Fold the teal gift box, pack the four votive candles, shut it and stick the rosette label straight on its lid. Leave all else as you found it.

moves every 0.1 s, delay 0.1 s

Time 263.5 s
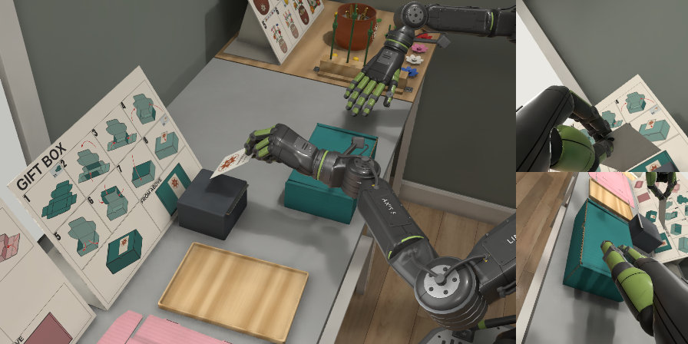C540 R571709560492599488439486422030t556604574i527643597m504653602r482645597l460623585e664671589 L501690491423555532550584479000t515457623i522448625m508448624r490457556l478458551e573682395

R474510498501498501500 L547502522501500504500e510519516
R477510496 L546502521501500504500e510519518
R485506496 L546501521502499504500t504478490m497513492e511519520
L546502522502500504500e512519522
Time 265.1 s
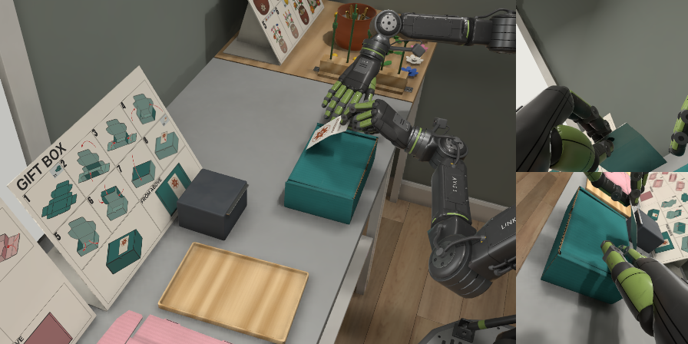C540 R560714559492599489441486420030t556604574i527643597m504653602r482645597l460623585e650673583 L550695523416542533539591484000t515457623i522448625m507448624r490457556l478458551e589702426

L503511497
L505514496500501500500
R500499497 L508515496
R496500487 L509514496
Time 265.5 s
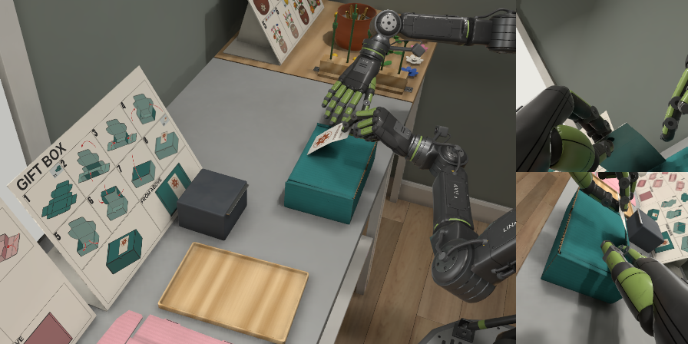C540 R560714559492599489441486420030t556604574i527643597m504653602r482645597l460623585e650673583 L551700522416542535539591483000t515457623i522448625m507448624r490457556l478458551e590703424

R492502477 L510515495
R489503472 L508517495
R489503471 L505517496e502502500
R492506477 L503510498
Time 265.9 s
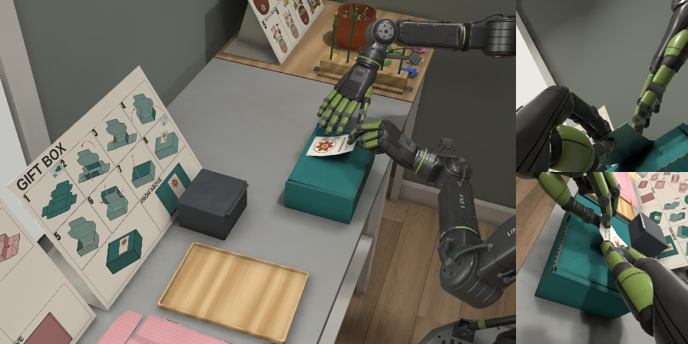C540 R556716550492599489441486420030t556604574i527643597m504653602r482645597l460623585e647675580 L555708521416542535539591483000t515457623i522448625m507448624r490457556l478458551e593705423

R494511484 Lt503479490
R497515489
R499516493
R500516495
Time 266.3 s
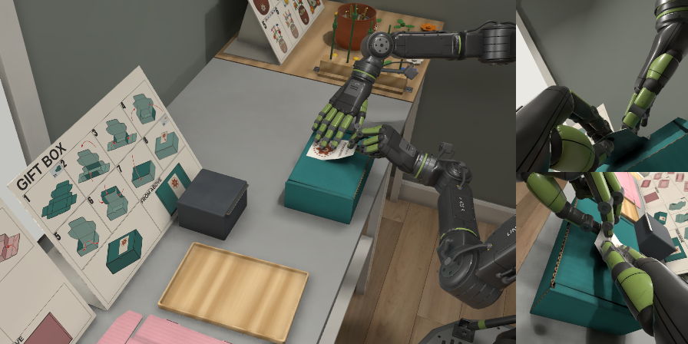C540 R553721544492599488441486420030t556604574i526644596m504654602r482645597l460623585e644677577 L555709521416542535539591483000t515457623i522448625m507448624r490457556l478458551e593705423

R501517495
R502515496
Rt499501500
R502510497i501496505m499495506
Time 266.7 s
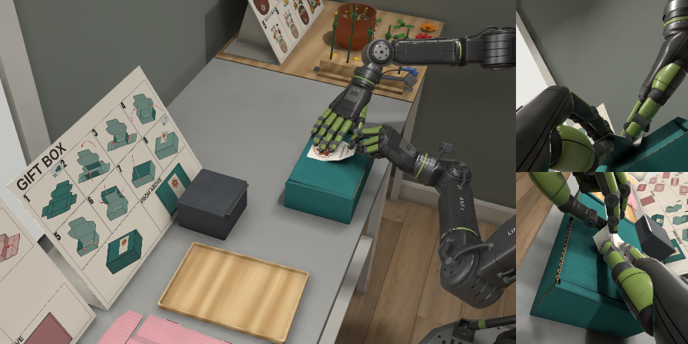C540 R553724543488598485441481421033t555604574i526647592m505657597r482647595l460623585e644680575 L555710521416542534539591483000t515457623i522448625m507448624r490457556l478458551e593705423

Rt500500501i501495506
Ri501494507m499494507r500498503 L500498500500500499500t502484493i499511495m499510494
Rt501499501i502494508m499493508 L498497500498500494500t501494498i500504499m499503498
Ri502493508r500497504 L496496501495500488500t500501500i500499500m500499500
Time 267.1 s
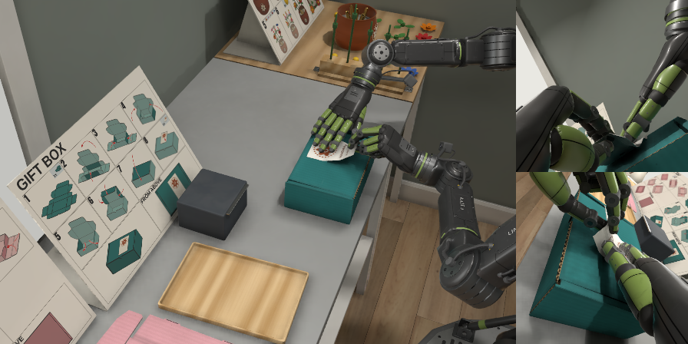C540 R553724543488598484441480421032t555604574i526647593m505656598r483647595l460623585e644680575 L555709521417544534541590483000t515458623i523448625m507448624r490457556l478458551e593705423

Rm498493508 L495496502494500485500t500503500i499497500m500497500
Rm498492509 L495496502494500485500t500501500i499499500m500499500
Ri501492508 L494497501494500485500t501502500i499498500m500498500
Rt501499501i501492509m498492509r499497503 L494497501494500484500t501506500i500494500m500494500r500500501l500500501
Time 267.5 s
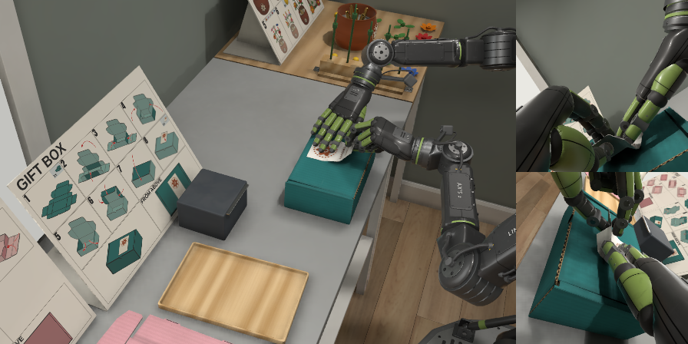C540 R552724543488598484441480422030t555604574i527645595m505655599r483646597l460623585e644680575 L554709522429564529559577475000t513460623i522445625m507446624r490457556l478458551e593705424

Rm498491509 L495498501494500484500t502509501i501493500m500493501r500500503l500502504
Ri501492508m498491510r499497503 L496499500494500485500t502510502m500494501r500501503l500501503e492494509
Rt502499501 L496500500494500485500t503510502i501497500r500502507l501502505
Rt503499500m498491510 L496500501494500484500t503511502i501498500m500498500l500500503
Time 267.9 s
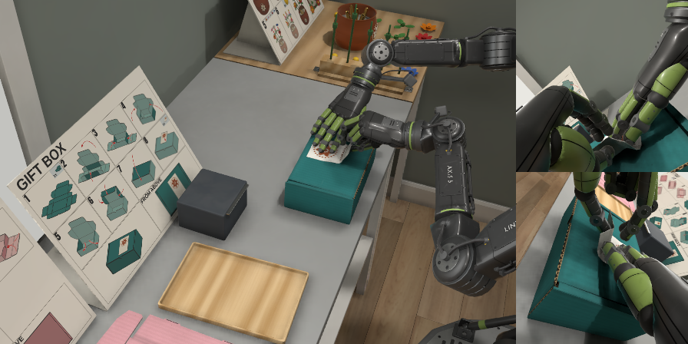C540 R552724542487598484442479421029t554604575i527643597m505654601r482645597l460623585e644681575 L552709522445581522575559469011t513465623i522439625m507439625r490458559l478459554e591703427

Ri500493507r500497504 L496501501494500484500t503511502r500500504l500500503
R504511499506499495500i500493508 L496500501495500486500t501507501i501495500m499495500r500500502l500500502
R504511499t504498500 L500497499t499500500r500500502
Rt504498500i500493507m498490510r499498502 L505495496500500499500t499502499i501491500m500493500l501500501
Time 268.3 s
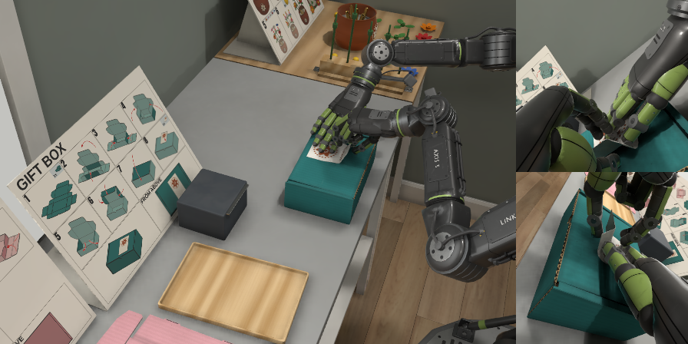C540 R552724542487598484442479421029t554605575i527643597m505654601r482645598l460623585e644681575 L552710523465592516585539464025t516476625i523437625m506435625r490459565l478460558e588701432

L507491496501500502500i500492500l501500501
L506486496501500503500t500504500m500495500
Rt502499499m498490510 L505481497501500504500l500501501
L504480498501500503500e495495504
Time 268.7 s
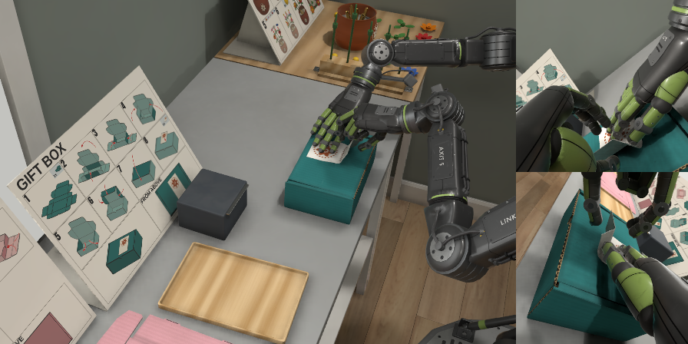C540 R552724542487598484442479421029t554604575i527643597m504654601r482645598l460623585e644681575 L554705521462591517584542465035t515478624i524428625m506428625r490459566l479460559e589701432

Rt504499499i500494506r500498502 L502487499
Rt505499499m498489511
Rt505499499 L500499499l501500500
hold
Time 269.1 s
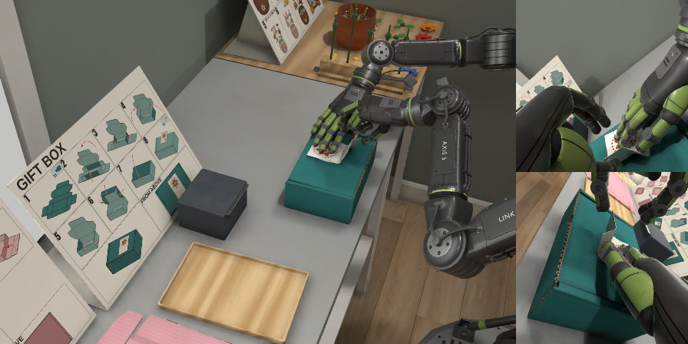C540 R552724542487598484442479421030t554604574i527643597m504654601r482645598l460623585e644681575 L555701521460590517583544465037t515479624i524428625m506427625r490459566l478461560e587700433

Rt504499500
hold
Rm498488512
hold
